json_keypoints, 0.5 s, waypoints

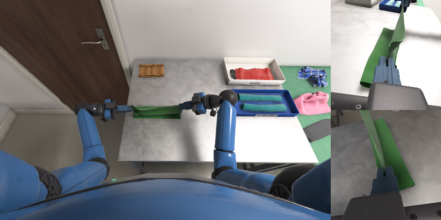R 486 -84 111, 16 80 -57, 99 -16 6, 2. L 493 189 78, 16 -96 -22, -99 -15 -7, 2. Base. Head 0 60. Camera 97 0 756, 50 0 -87, 0 -100 0
{"right": {"points": [466.2, -180.5, 179.7, 475.2, -82.3, 110.5, 496.8, -85.8, 111.7]}, "left": {"points": [473.3, 304.6, 104.5, 481.8, 187.6, 77.2, 503.3, 190.8, 78.6]}, "base": [0.0, 0.0, 0.000], "head": [-0.001, 1.050]}

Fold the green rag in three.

{"right": {"points": [446.6, -180.9, 161.4, 457.5, -83.0, 92.2, 477.2, -86.2, 93.6]}, "left": {"points": [455.3, 304.5, 85.9, 464.6, 187.6, 58.5, 484.3, 190.6, 59.8]}, "base": [-0.1, -0.2, 0.000]}
